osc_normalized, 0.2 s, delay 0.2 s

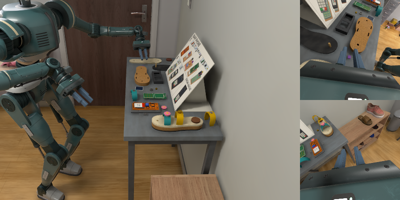R 445 -259 145, 81 -13 -57, -16 -99 0, 26. L 494 438 63, 42 -67 -61, -85 -52 -1, 20. Base. Camera 908 -1060 749, -20 81 -55, 96 26 5

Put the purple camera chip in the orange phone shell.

[0.000, 0.000, 0.000, 0.000, 0.000, 0.000, 0.53, -0.006, -0.010, -0.106, 0.001, 0.001, -0.015, 0.64, 0.000, 0.000, 0.000]
